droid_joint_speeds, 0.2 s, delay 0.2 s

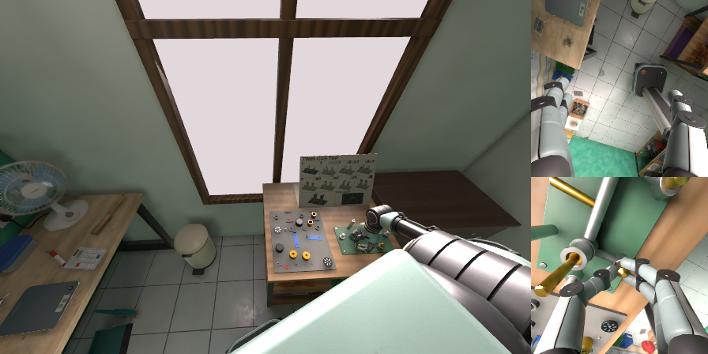R joints -27 55 78 60 -60 162, 247 -578 52, -6 0 -100, -99 -12 6, 3, tips 0 -9 145, 12 10 146, -12 11 146. L joints 25 82 114 -87 115 -63, 389 452 521, 1 -1 -100, 0 -100 1, 126, tips 0 75 145, 12 -74 147, -12 -74 147. Torso joints 899. Base. Head -26 46. Camera 126 -35 862, 63 -30 -72, -43 -90 0

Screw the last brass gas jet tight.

[0.00, 0.00, -0.01, 0.01, 0.01, -0.04, 1.00, 0.000, -0.018, 0.012, 0.000, 0.009, 0.005, 0.000, 0.013, 0.009, 0.01, -0.01, 0.00, 0.00, 0.01, 0.01, 0.00, 0.000, 0.000, 0.000, 0.000, 0.000, 0.000, 0.000, 0.000, 0.000, 0.000, 0.000, 0.000, 0.00, 0.00, 0.00]
